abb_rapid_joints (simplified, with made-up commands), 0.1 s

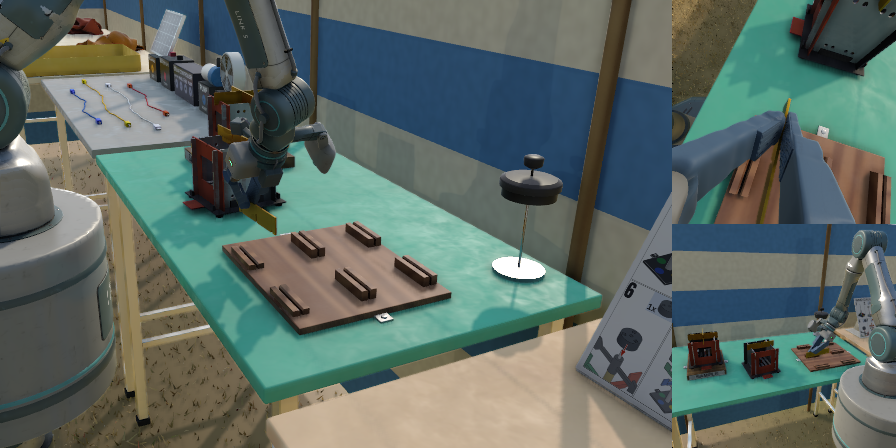R joints -2 34 127 58 42 26, 421 153 949, -12 57 -81, 98 22 2, 2. Torso joints 253. Camera 194 -995 1369, 30 88 -37, 95 -32 3
MoveAbsJ [-1.6,33.7,127.5,58.4,42.4,26.3], v10, fine, tool0;
g_MoveTo 1.8;
Set_torso [252.6];

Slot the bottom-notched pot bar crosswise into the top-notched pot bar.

MoveAbsJ [-7.4,26.4,131.0,64.9,36.4,33.8], v300, fine, tool0;
g_MoveTo 0.0;
